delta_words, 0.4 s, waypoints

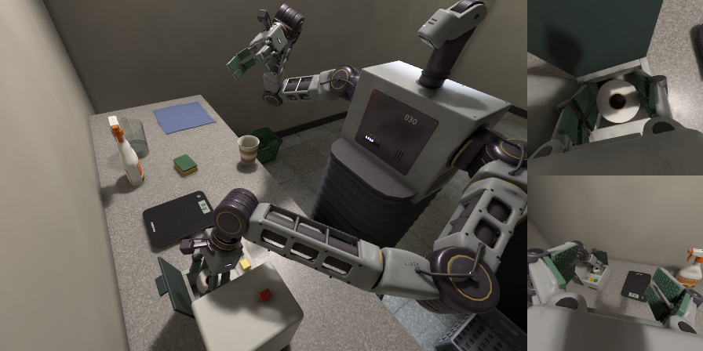R -34 244 669, -51 34 -79, -66 43 61, 112. L -104 593 248, -31 93 -19, -52 0 86, 69. Camera 708, 4 69 72, 100 -6 0

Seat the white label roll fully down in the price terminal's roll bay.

R right 0 tipaway 0 L right 1 down 25 tipaway 0 close 10
